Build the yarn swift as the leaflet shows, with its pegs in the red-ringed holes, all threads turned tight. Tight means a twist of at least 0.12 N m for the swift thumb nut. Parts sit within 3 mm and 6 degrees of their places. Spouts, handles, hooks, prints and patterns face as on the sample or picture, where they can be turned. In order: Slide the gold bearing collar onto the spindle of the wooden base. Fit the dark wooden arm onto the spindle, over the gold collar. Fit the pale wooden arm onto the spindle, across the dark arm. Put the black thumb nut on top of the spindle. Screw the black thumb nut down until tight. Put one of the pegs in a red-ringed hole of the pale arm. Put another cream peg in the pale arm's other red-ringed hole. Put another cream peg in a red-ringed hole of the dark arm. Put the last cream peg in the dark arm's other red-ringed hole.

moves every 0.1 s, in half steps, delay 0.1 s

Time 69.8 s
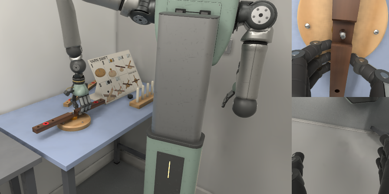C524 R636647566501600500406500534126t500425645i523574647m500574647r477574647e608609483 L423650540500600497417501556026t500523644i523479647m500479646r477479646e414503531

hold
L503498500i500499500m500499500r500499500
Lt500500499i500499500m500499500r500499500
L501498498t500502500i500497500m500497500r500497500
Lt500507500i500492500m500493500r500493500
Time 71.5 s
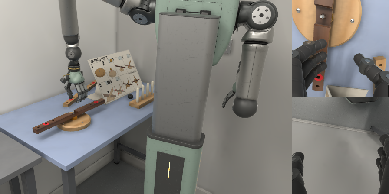C524 R636647566501600500406500534126t500425645i523574647m500574647r477574647e608609483 L412637553500600497411501545047t500533645i523468647m500469647r477469646e417494530

L451494595503490500500
L457496597502490501500
L463500597502492501500
L467502601502492501500
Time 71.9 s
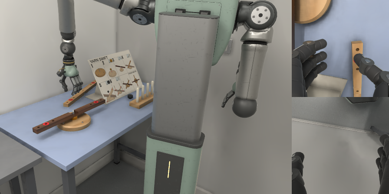C524 R636647566501600500406500534126t500425645i523574647m500574647r477574647e608609483 L401636575500600499408500539047t500533645i523468647m500469647r477469646e415500539

L474504601500492500500
L483504604500492500500
L489504603502492501500
L499506604502492501500
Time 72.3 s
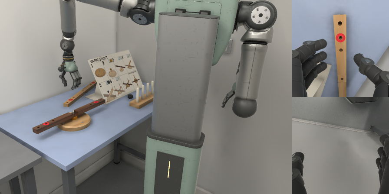C524 R636647566501600500406500534126t500425645i523574647m500574647r477574647e608609483 L396637595500600499406501534047t500533645i523468647m500469647r477469646e414508549

L509508604502492501500
L518510602502492501500
L528512600502492501500
L536514596502494501500
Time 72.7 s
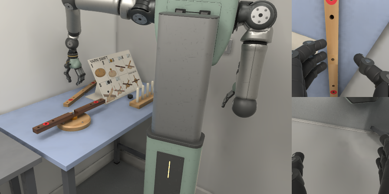C524 R636647567501600500406500534126t500425645i523574647m500574647r477574647e608609483 L397640621500600499404500527047t500533645i523468647m500469647r477469646e417522567

L546518588502494501500
L546520570
L540522549502498501500
L525522526
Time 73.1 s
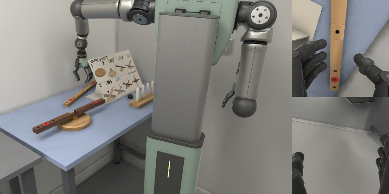C524 R636647567501600500406500534126t500425645i523574647m500574647r477574647e608609483 L405644637500600500403500524047t500533645i523468647m500469647r477469646e422531577

L511520509
L503512500
L500504497
hold
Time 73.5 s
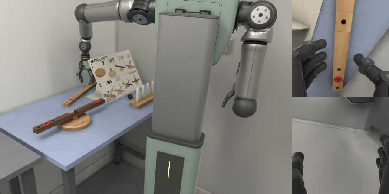C524 R636647566501600500406500534126t500425645i523574647m500574647r477574647e608609483 L408649641500600500403500523047t500533645i523468647m500469647r477469646e424536581

hold
hold
L501504496
L501514496
L500526497e511512515
